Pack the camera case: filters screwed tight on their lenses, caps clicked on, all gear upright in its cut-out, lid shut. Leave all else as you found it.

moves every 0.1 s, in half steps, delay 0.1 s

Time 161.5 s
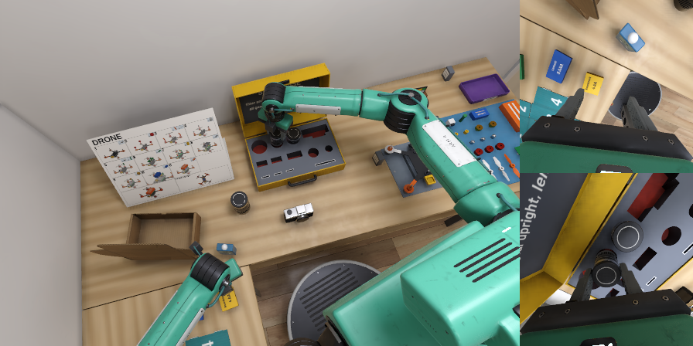C566 R496747396500600500586500449046e588687375 L459739268501600501587499549077e416668187

R503522499
R504526497
R504536497
R503540499
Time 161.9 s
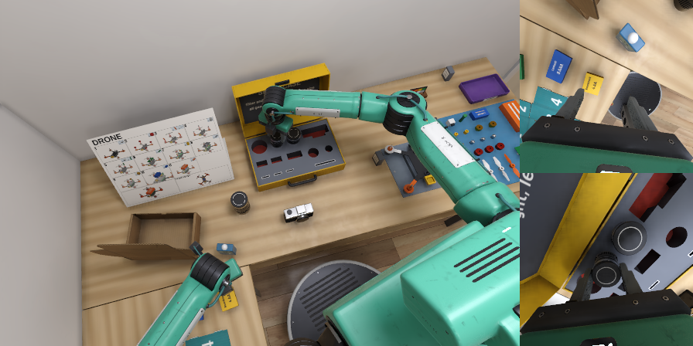C566 R496752396500600500586500449046e588689374 L459739268501600501587499549077e416668187

R503532499
R503520499
hold
hold
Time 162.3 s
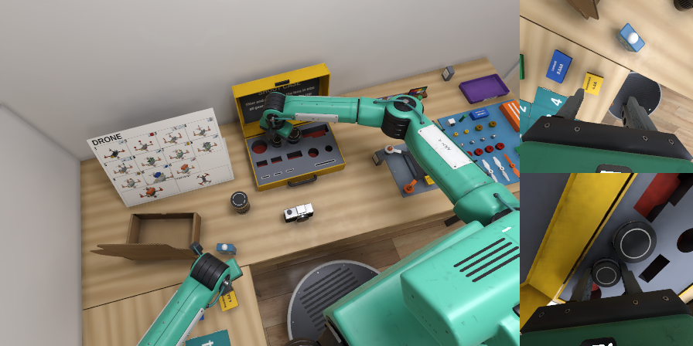C566 R496759396500600500586500449046e587692373 L459739268501600501587499549077e416668187

hold
R503498499502500501510
R503498499502500501509
R503498499500500500500
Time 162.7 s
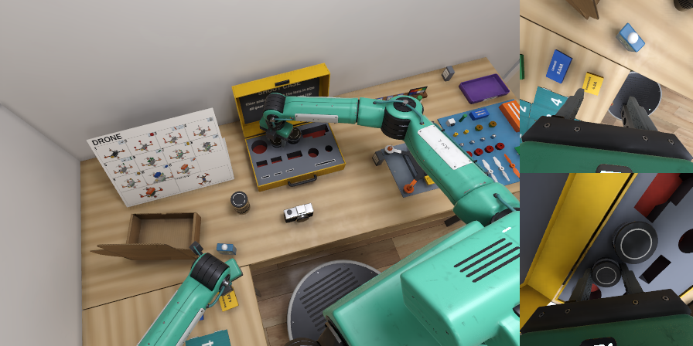C566 R496760396500600501586501449056e587693373 L459739268501600501587499549077e416668187

hold
R503490499 L504498511500500500503
R503478499 L505498531
R506460496 L507496563e478474587
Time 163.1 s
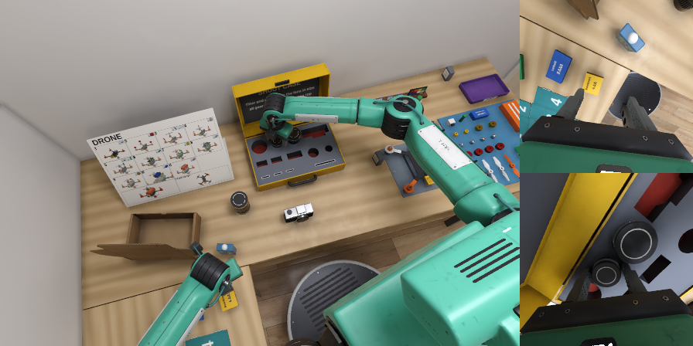C566 R496759396500600501586500449055e587692373 L459739269501600501587499549078e416667188

R516448490 L510496598e475460630
R539444474500496500500 L513496621
R566448454500490500500 L515498627
R588458436500484500500 L515498625
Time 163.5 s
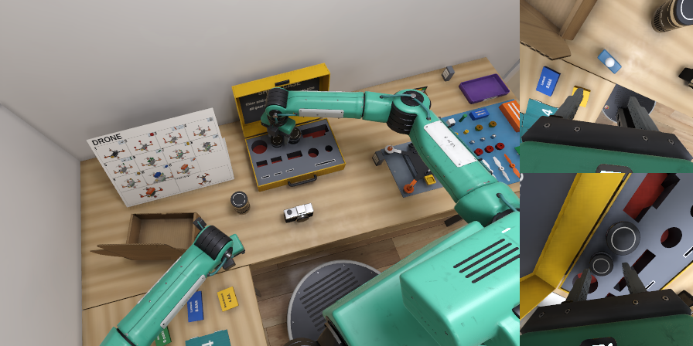C566 R500750394500600501587501450055e592688376 L460739288501600500587499549080e411661212

R596466429500480500500 L514498624e513484630
R599472428498478499500 L513500626e520488625
R599476428498478499500 L513504626e528496622
R593480431498480499500 L511514616
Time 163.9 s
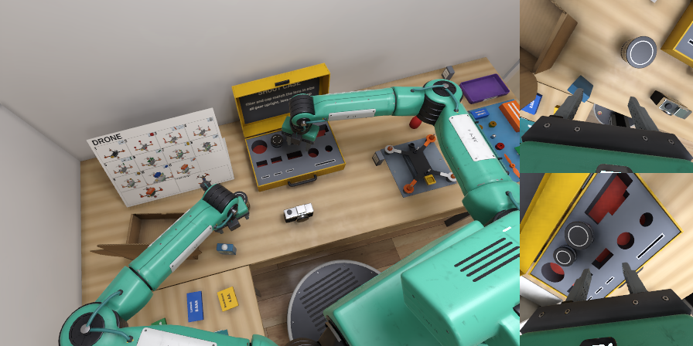C566 R518743380499600502593501462055e612685380 L463739314501600500587500549080e413657240

R583482438498486499500 L508526595
R566484450498492499500 L506534561
R546488464 L500534527
R526494479499498497500 L498526504
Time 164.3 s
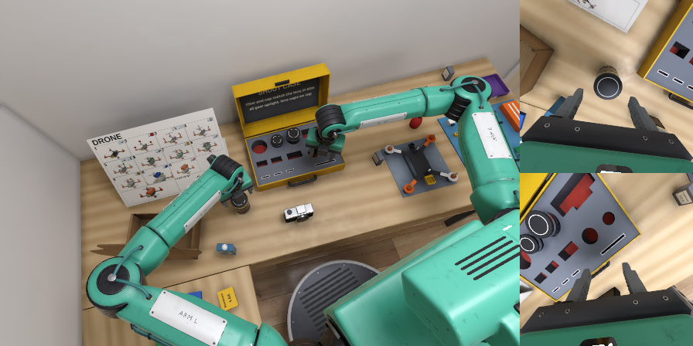C566 R535739368499600501596501472055e629684380 L465745335501600500587500549080e419660259

R510498489
L499504497
hold
hold
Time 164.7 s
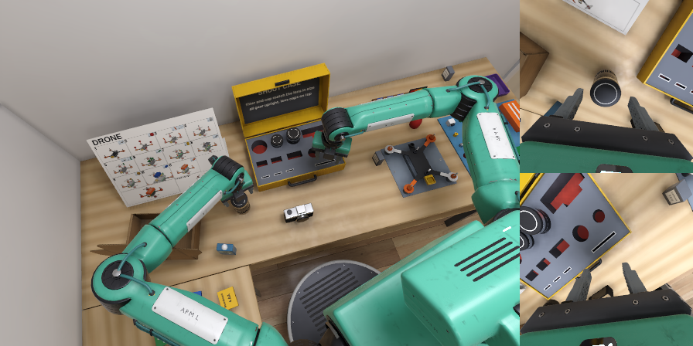C566 R539738365500600501596500473055e631683380 L464748335501600500587499549080e419662260

hold
hold
R499498497 L500496496
hold
hold
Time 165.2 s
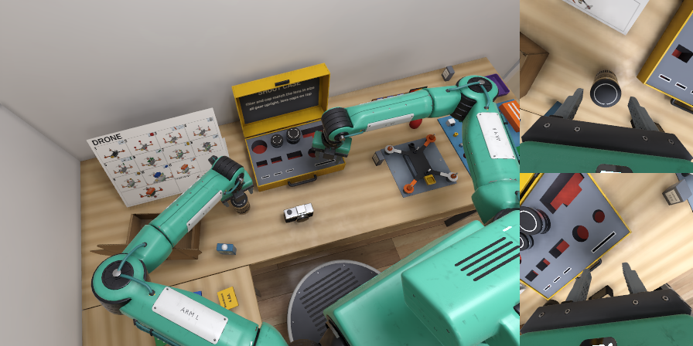C566 R539738365500600501596500473055e631683380 L464748335500600500587499549080e419662260

hold
L501514498
L501528498
L501534498
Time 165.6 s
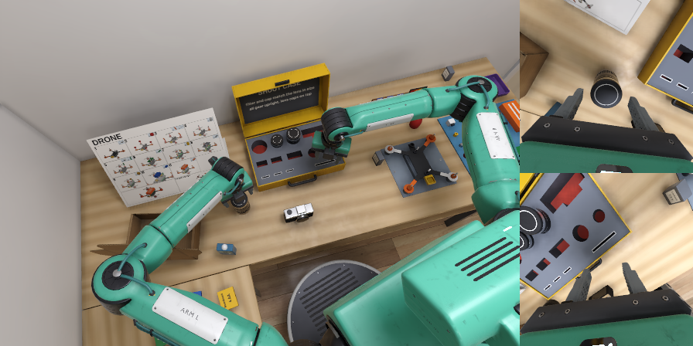C566 R538738365500600501596500473055e631683380 L464750335501600500587499549080e419662260

L500528500
L500522500
L501512498
L501504498
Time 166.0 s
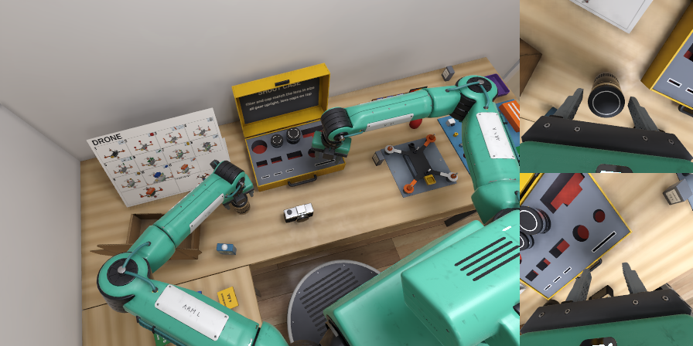C566 R538738365500600501596500473055e631683380 L464756335501600500587499549080e420666261

hold
L501498498500500500460
L501498498500500500460
L501498498500500500460
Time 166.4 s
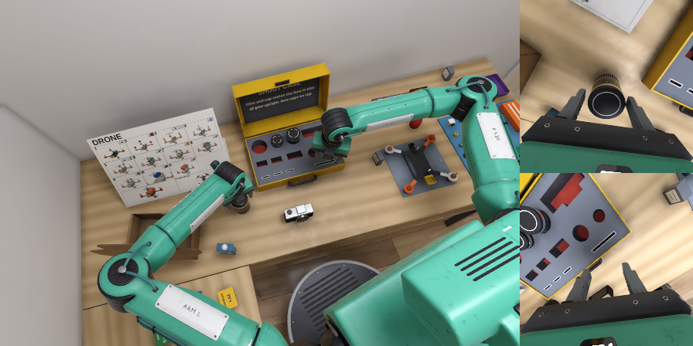C566 R538738365500600501596500473055e631683380 L464756335501600500587499549061e420666261

L501498498500500500490
L501498498500500500490
L501498498500500500490
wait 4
L503478499e503484504
Re497494501 L504456506
L510426529
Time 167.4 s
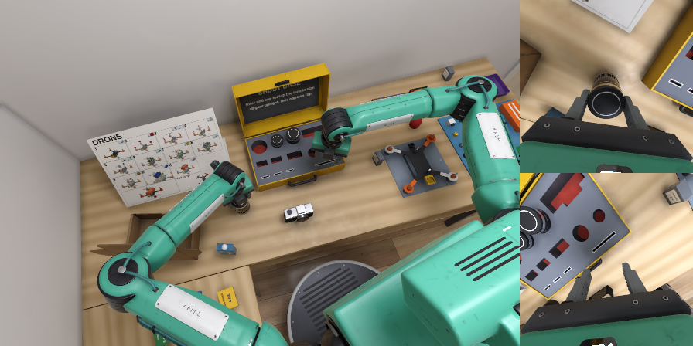C566 R538738365500600501596500473055e631684380 L464756335501600500587500549058e420665261

L518410555
L527418586
L533442607
L537464618
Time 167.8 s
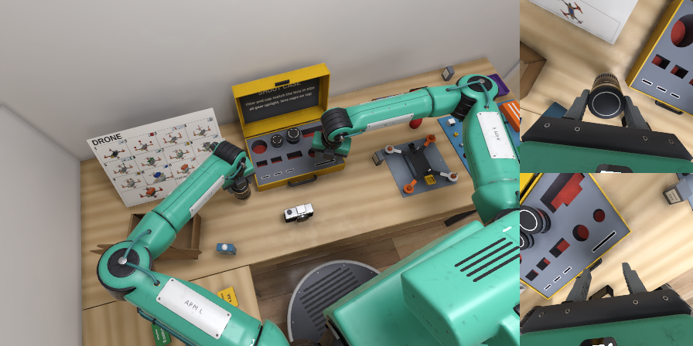C566 R538738365500600501596500473055e631682380 L467740346501600500587500549058e424658268

R501500498 L539478618
L539486618
L537494618
L532506609
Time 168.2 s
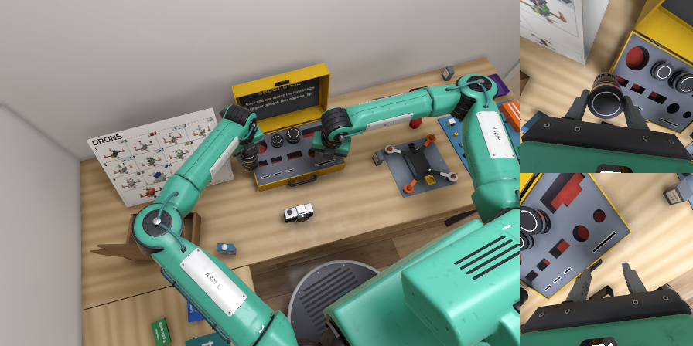C566 R538739366500600501596500473055e630683380 L475735372501600499587500549058e438660288

L526518593
L517526557
L507526521
L499514502
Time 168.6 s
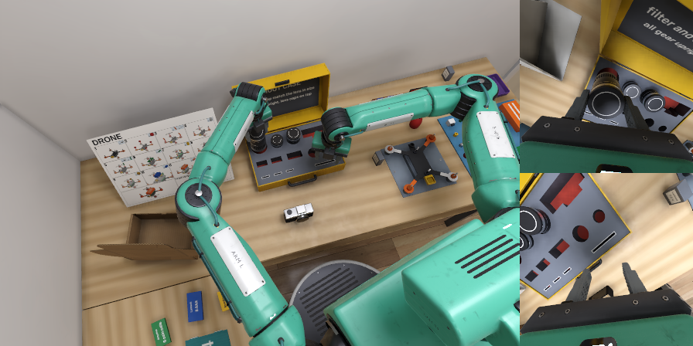C566 R539739366500600501596500473055e631683380 L481739391501600500587500549058e455666303

L497502496
hold
hold
hold
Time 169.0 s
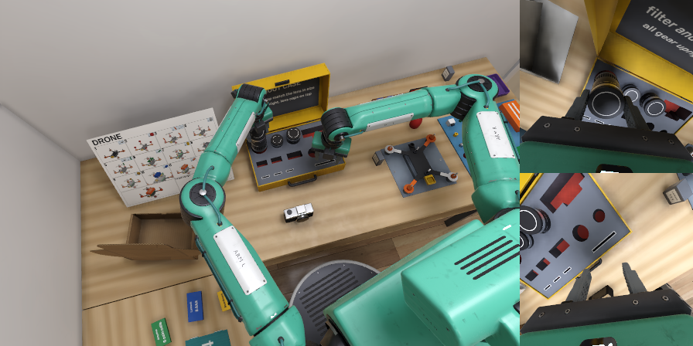C566 R538738365500600501596500473055e631683380 L481742392500600500587500549058e456668303

L498504495
L498514495
L500520496
L500524496
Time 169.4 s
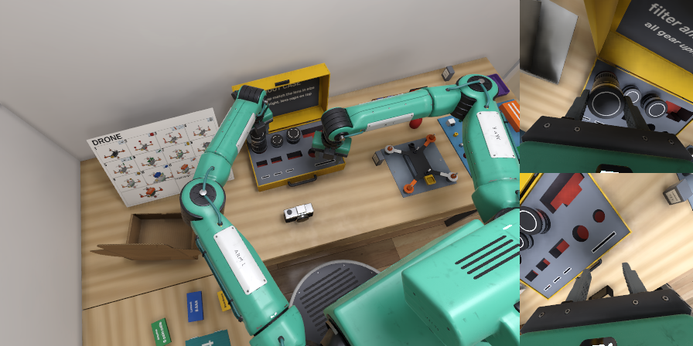C566 R539739366500600501596500473055e631683380 L480744392500600500587500549058e455669303

L500534496
Re496502500 L500540496e512524508
L501534498e514518507
L499518497
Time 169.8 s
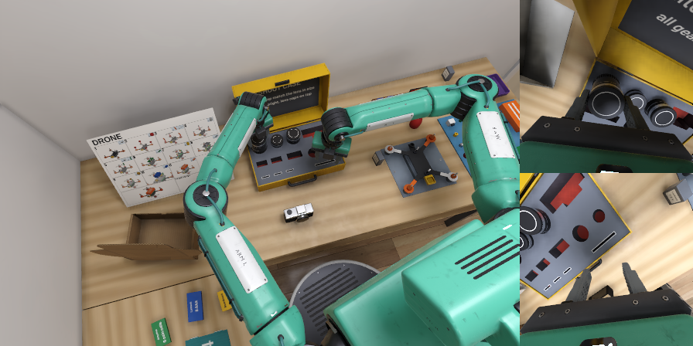C566 R539739366500600501596500473055e631683380 L480752392500600500587500549058e456673304

hold
L500498496
hold
hold
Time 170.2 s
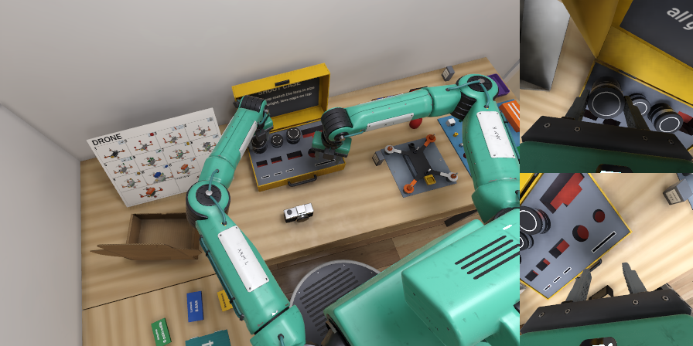C566 R539739365500600501596500473055e631682380 L480755392500600500587500549058e457674304

L502498496502500501510
L502498496502500501508
hold
hold
R494498490500502500500 L499492497
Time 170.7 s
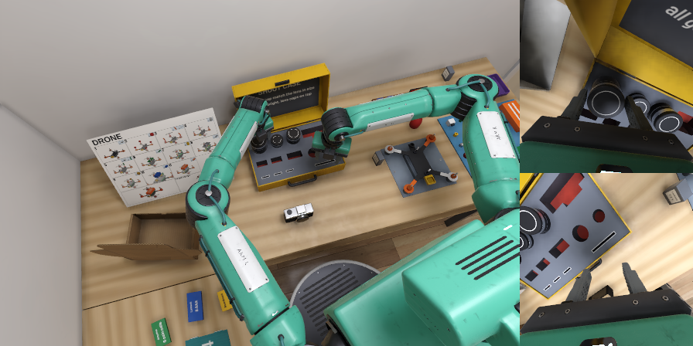C566 R539739365500600501596500473055e631682380 L481754392500600501587500549066e457674304

R485500475500504500500 L499476497
R471504450500520500500 L497460492
R454508425500546500500 L494448484
R441512410500570500500 L484448459
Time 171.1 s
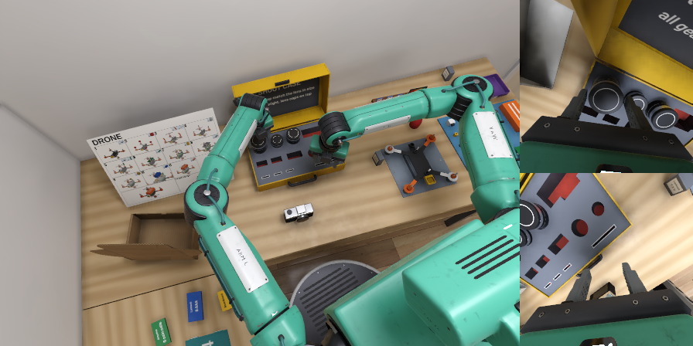C566 R536739361500600501594500467055e626684380 L480750391500600501587500549066e456671304

R438512403500588500500 L470458424
R439514404500594500500 L460472394
R441518405502590501500 L456482384
R449528418501574503500 L457488382
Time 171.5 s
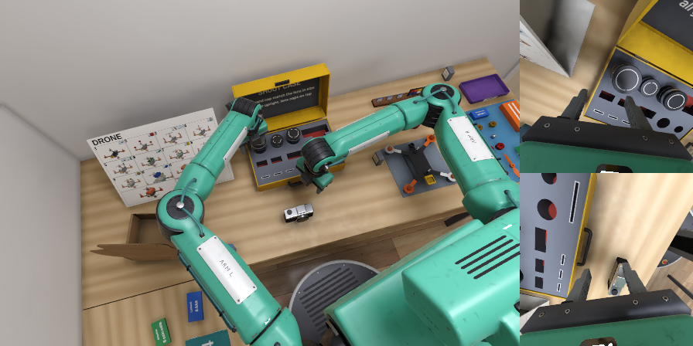C566 R523742342500600501561500421055e608690379 L475742378500600501587500549066e442663293

R461536434499548502500 L457494382
R476538457500526500500 L458496380e435484404
R489534481500510500500 L458496380e441486401
R500524496 L458496380e448492400
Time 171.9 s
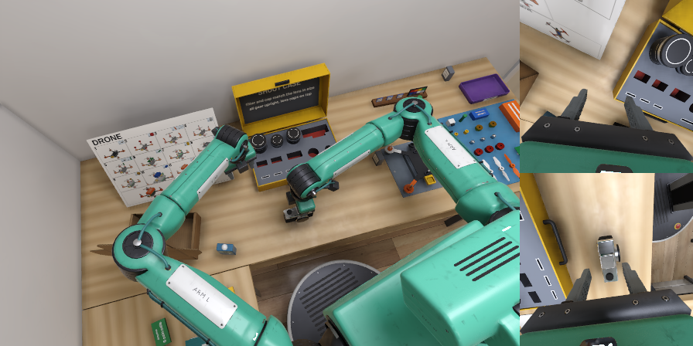C566 R514749328500600501526501404055e595698374 L466740353500600502587499549066e426659272

L457496382e455496396
R503502499 L459496387
L463496396498500499500
L472498415
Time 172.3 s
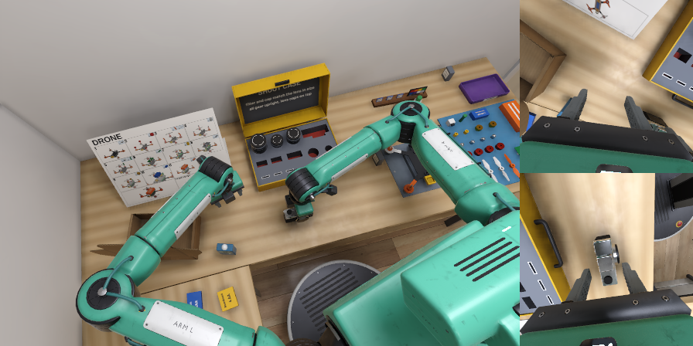C566 R514753327500600501525501403055e594700374 L457740329500600502587499549066e416657249

L481498442
L491498469
hold
hold
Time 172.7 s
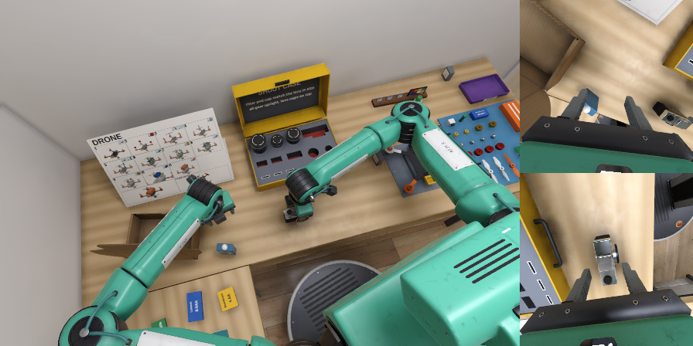C566 R514753327500600501525501403055e595700374 L452739316501600501587499549066e412658235

hold
hold
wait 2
L504498500
hold
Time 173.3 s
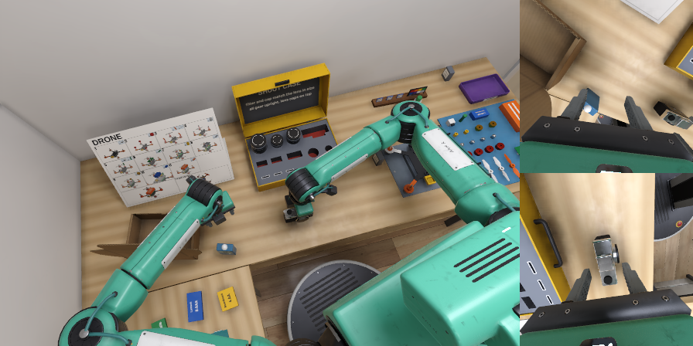C566 R514753327500600501525501403055e594700374 L452739316501600501587499549066e412658235

hold
hold
R504512500
R506526501500502500500
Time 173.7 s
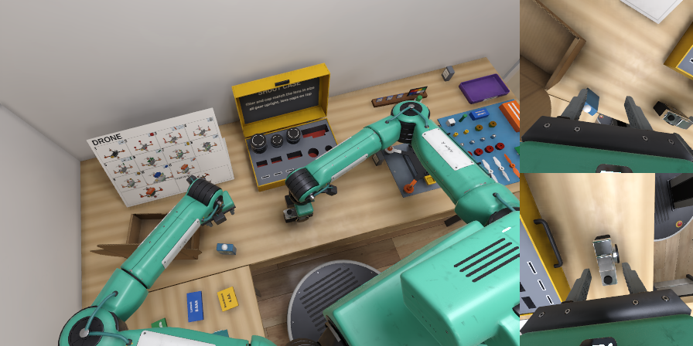C566 R514753327500600501525501403055e594700374 L452739316501600501587499549066e412658235

R505530498
R503526499
R503520499
R503512499
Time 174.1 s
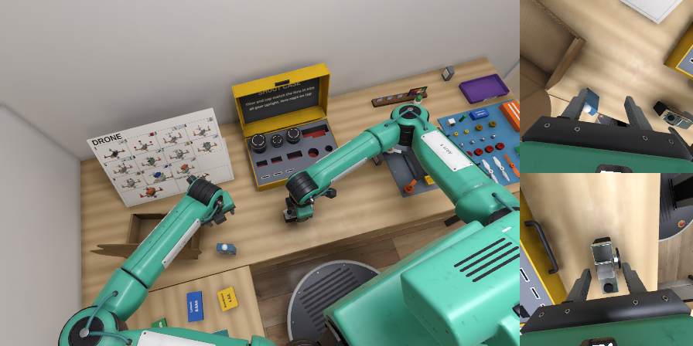C566 R514759327500600501525501403055e595703373 L452739316501600501587499549066e412658235

R503504499
hold
R503500499502500501460
R503498499502500501460
